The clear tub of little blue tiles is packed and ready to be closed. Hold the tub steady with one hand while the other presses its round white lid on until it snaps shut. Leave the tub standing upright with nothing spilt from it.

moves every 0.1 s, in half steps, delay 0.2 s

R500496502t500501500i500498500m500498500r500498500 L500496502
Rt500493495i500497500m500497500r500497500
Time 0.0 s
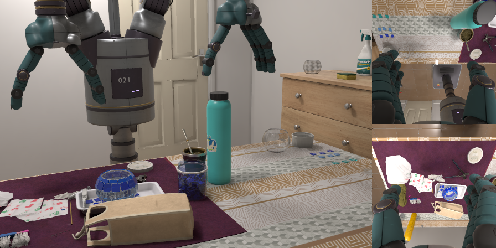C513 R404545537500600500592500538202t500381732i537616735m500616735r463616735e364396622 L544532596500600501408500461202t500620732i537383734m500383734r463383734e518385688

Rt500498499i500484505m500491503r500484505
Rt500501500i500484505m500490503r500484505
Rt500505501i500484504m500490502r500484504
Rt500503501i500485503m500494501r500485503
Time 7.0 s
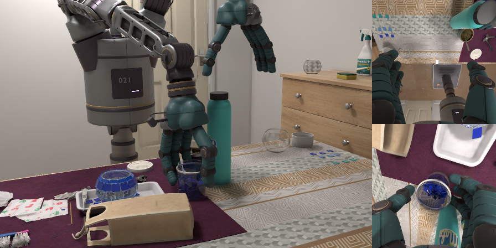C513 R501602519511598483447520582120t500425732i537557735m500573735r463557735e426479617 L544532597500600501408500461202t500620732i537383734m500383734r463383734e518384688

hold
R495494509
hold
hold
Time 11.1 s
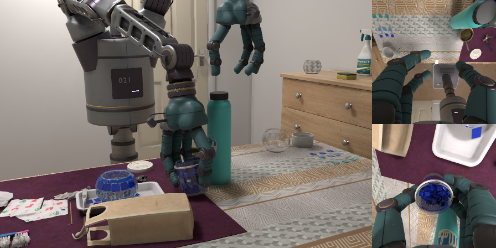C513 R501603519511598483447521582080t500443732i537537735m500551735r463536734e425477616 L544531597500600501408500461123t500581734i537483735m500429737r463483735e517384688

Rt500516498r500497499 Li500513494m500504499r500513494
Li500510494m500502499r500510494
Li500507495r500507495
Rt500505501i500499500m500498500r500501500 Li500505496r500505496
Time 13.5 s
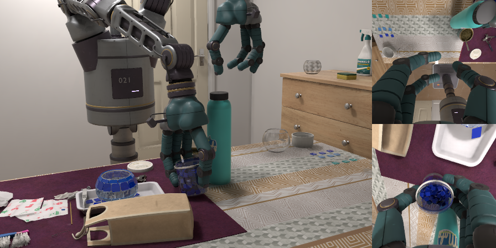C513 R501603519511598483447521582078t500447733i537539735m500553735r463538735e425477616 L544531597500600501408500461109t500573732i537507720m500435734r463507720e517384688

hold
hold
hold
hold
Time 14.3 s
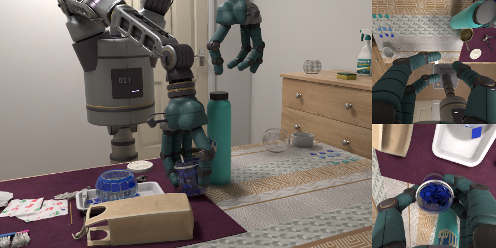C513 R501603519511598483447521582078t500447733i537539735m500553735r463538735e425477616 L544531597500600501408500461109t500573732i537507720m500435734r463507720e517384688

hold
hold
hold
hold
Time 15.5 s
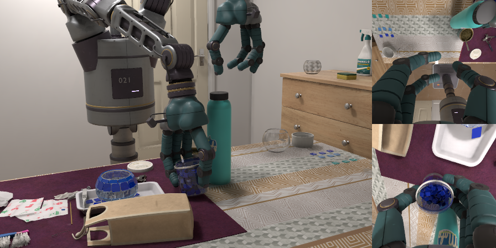C513 R501603519511598483447521582078t500447733i537539735m500553735r463538735e425477616 L544531597500600501408500461109t500573732i537507720m500435734r463507720e517384688

hold
hold
hold
hold
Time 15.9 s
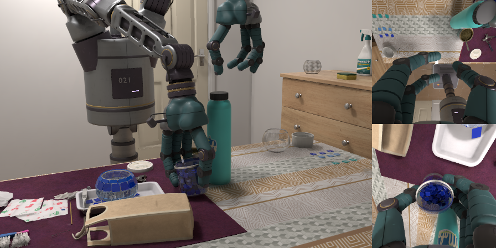C513 R501603519511598483447521582078t500447733i537539735m500553735r463538735e425477616 L544531597500600501408500461109t500573732i537507720m500435734r463507720e517384688

hold
hold
hold
hold
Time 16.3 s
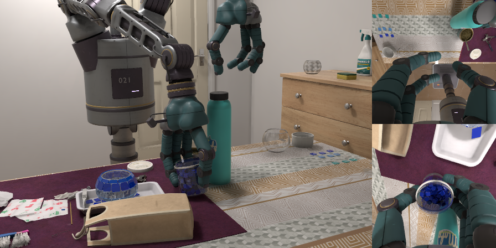C513 R501603519511598483447521582078t500447733i537539735m500553735r463538735e425477616 L544531597500600501408500461109t500573732i537507720m500435734r463507720e517384688

hold
hold
hold
hold
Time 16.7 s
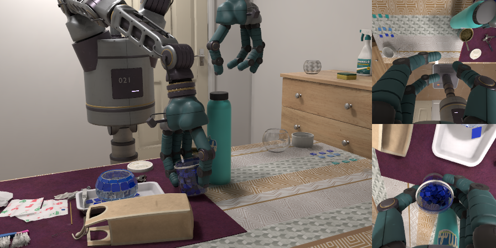C513 R501603519511598483447521582078t500447733i537539735m500553735r463538735e425477616 L544531597500600501408500461109t500573732i537507720m500435734r463507720e517384688

hold
hold
hold
hold
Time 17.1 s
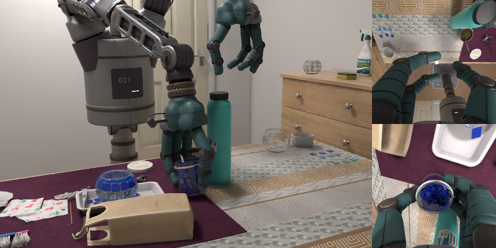C513 R501603519511598483447521582078t500447733i537539735m500553735r463538735e425477616 L544531597500600501408500461109t500573732i537507720m500435734r463507720e517384688

hold
hold
hold
hold
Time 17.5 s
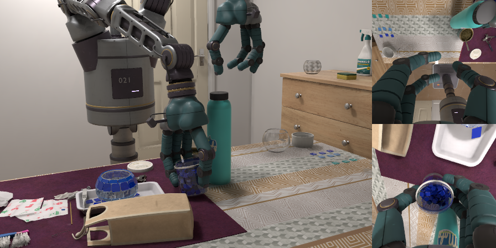C513 R501603519511598483447521582078t500447733i537539735m500553735r463538735e425477616 L544531597500600501408500461109t500573732i537507720m500435734r463507720e517384688

hold
hold
hold
hold
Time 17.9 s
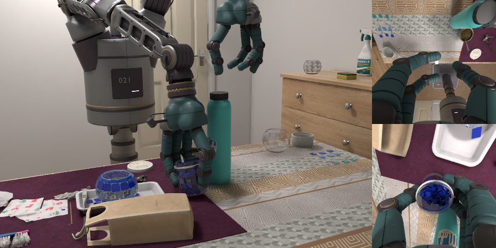C513 R501603519511598483447521582078t500447733i537539735m500553735r463538735e425477616 L544531597500600501408500461109t500573732i537507720m500435734r463507720e517384688

hold
hold
hold
hold
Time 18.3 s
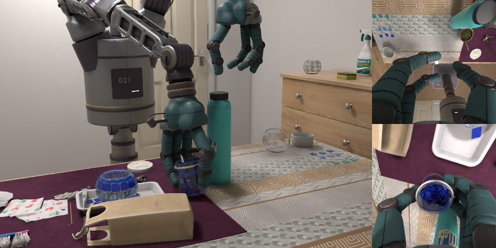C513 R501603519511598483447521582078t500447733i537539735m500553735r463538735e425477616 L544531597500600501408500461109t500573732i537507720m500435734r463507720e517384688

hold
hold
R496472504
R493452507
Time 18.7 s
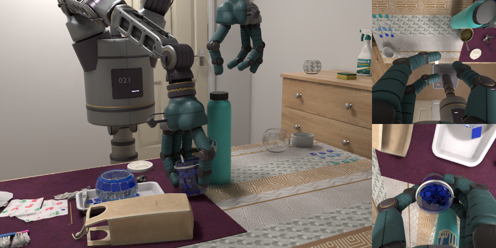C513 R501603519511598483447521582078t500447733i537539735m500553735r463538735e425477616 L544531597500600501408500461109t500573732i537507720m500435734r463507720e517384688

R475436514502502502500
R449438531504502504500 L492496503
R422450544506504503500 L466506501500504500500
R402466549509504505500 L434518498500510500500
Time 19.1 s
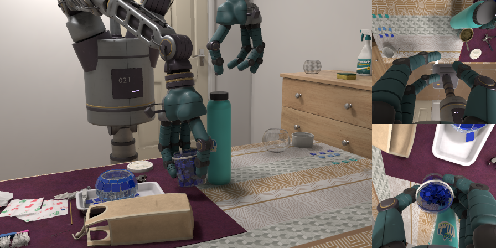C513 R497593522510598482448520583078t500447733i537539735m500553735r463538735e418461611 L543531597500600501408500461109t500573732i537507720m500435734r463507720e517384688

R392480550511504505500 L405528493500514498500
R394490548513504507500 L395534490498516498500
R392494546511504507500 L390536488498516500500
R394496546511504507500 L393538490498518500500
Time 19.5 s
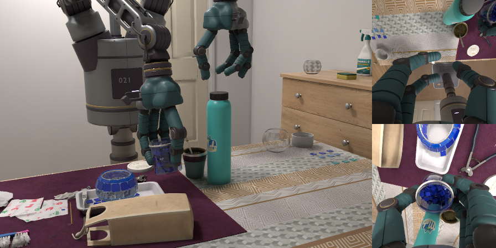C513 R476589532507599485450516585078t500447733i537539735m500553735r463538735e402441608 L527537595500600501405500469109t500573732i537507720m500435734r463507720e512384684

R392496544511504507500t500502499i500497499m500495499 L394540488500518500500e468522459
R391498540511504507500t500503498i500495498m500492498r500496499 L394542488500518500500
R391500538511504509500t500505497i500492498m500489498r500495499 L398546486498518502500
R391502536511504509500t500509497i500491498m500489498r500495499 L398550488498518502500
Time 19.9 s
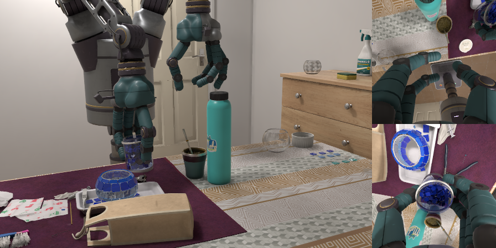C513 R454589541504599489453511587079t500445732i537538735m500552735r463537735e388430607 L505547592501600501402501482109t500573732i537507720m500435734r463507720e503386676

R391502534509504507500t500514497i500491498 L405556489498518502500
R391502532509504507500t500517497m500490498 L406558485498518500500
R396504530509504507500 L410564486498518500500
R406508527509504507500 L414570486498518502500e465558451
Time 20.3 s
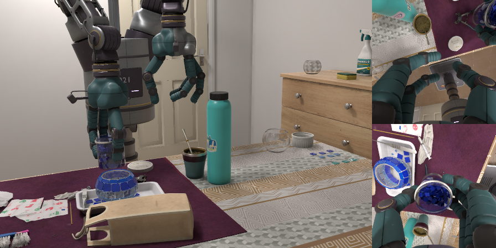C513 R432591548500600494455506589078t500444731i537536734m500550735r463535734e376424608 L484559588501600501400501496109t500573732i537507720m500435734r463507720e493393667

R420512522507504507500 L422576487496518502500e471564452
R433512518 L430582486496518502500
R447512515505502506500 L437586488496516502500
R457514514 L445590489496516502500
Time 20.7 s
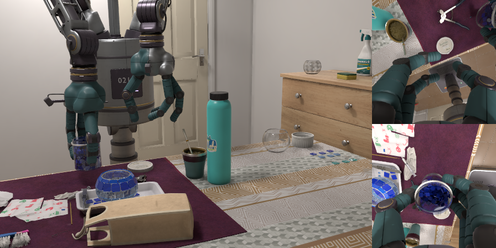C513 R415594552497600497457501590078t500444731i537536735m500551735r463535734e369423608 L469573585501600501400501507109t500573732i537507720m500435734r463507720e487402659

R469520511504502504500 L457586492496516500500
R479522508502502504500 L469578495496512500500
R488520505 L482564498496508502500
R496518504 L492550501
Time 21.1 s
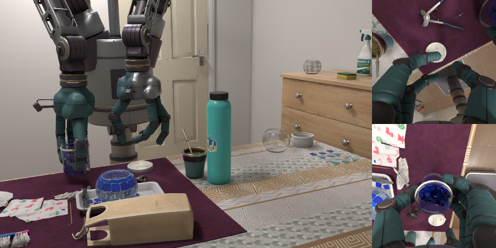C513 R406599554495600500458498591078t500444731i537536735m500551735r463535734e364426608 L457594582501600502402500520109t500573732i537507720m500435734r463507720e477420649

R500514502 L500524502e505528491
R502514502 L502504502e508514497
R500510502 Le506506499
R500506504 L500496504498500500500
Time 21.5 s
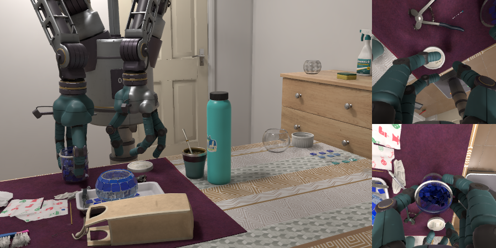C513 R405604554494600500458497591078t500444731i537536735m500551735r463535734e365429606 L456602582500600501402500522109t500573732i537507720m500435734r463507720e477425647

hold
R500496502
hold
hold
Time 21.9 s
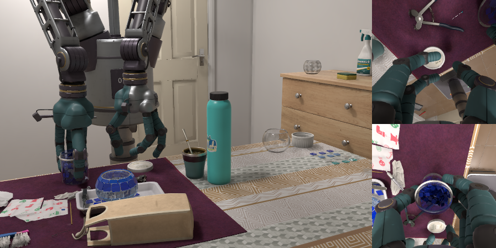C513 R405606554494600500458498591078t500445731i537536735m500551735r463535734e366430606 L455602582500600500402500522109t500573732i537507720m500435734r463507720e476425647

hold
hold
L502496502
L504498502
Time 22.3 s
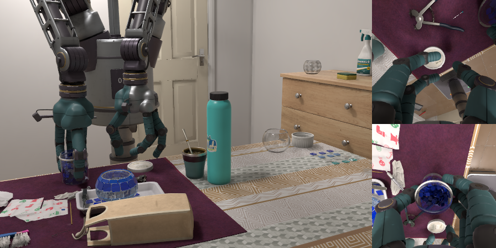C513 R405606554494600500458498591078t500445731i537536735m500551735r463535734e365430606 L456602582500600500402500521109t500573732i537507720m500435734r463507720e476425647

hold
L502496504
hold
hold
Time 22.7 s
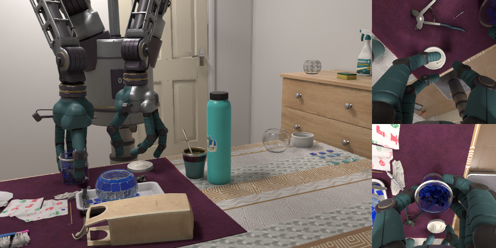C513 R405606554494600500458498591078t500445731i537536735m500551735r463535734e365430606 L456602582500600500402500522109t500573732i537507720m500435734r463507720e477425647

hold
hold
hold
hold
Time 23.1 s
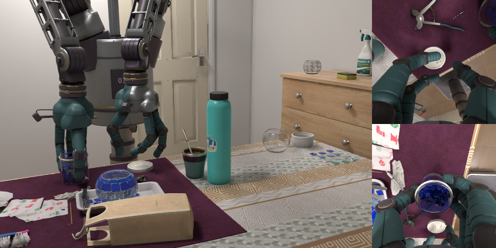C513 R405606554494600500458498591078t500445731i537536735m500551735r463535734e365430606 L456602582500600500402500522109t500573732i537507720m500435734r463507720e477425647

hold
hold
hold
hold
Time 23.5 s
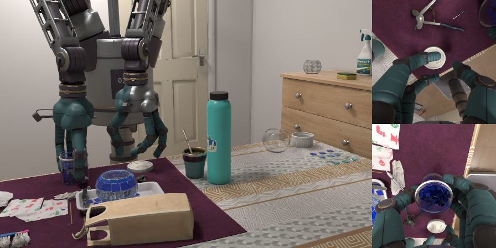C513 R405606554494600500458498591078t500445731i537536735m500551735r463535734e365430606 L456602582500600500402500522109t500573732i537507720m500435734r463507720e477425647

hold
hold
hold
hold
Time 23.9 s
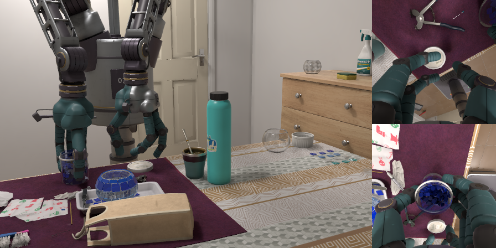C513 R405606554494600500458498591078t500445731i537536735m500551735r463535734e365430606 L456602582500600500402500522109t500573732i537507720m500435734r463507720e477425647

hold
hold
hold
hold
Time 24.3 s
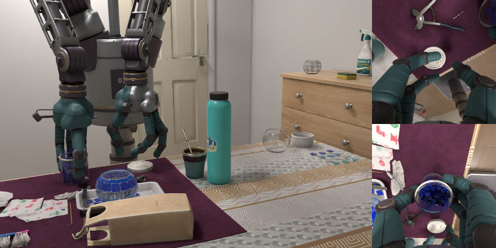C513 R405606554494600500458498591078t500445731i537536735m500551735r463535734e365430606 L456602582500600500402500522109t500573732i537507720m500435734r463507720e477425647

hold
hold
hold
hold
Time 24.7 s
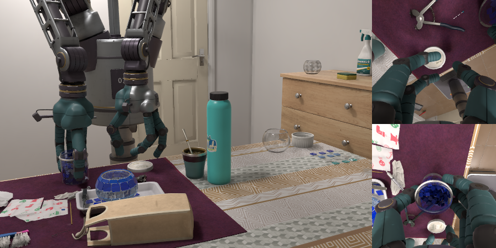C513 R405606554494600500458498591078t500445731i537536735m500551735r463535734e365430606 L456602582500600500402500522109t500573732i537507720m500435734r463507720e477425647

hold
hold
hold
hold
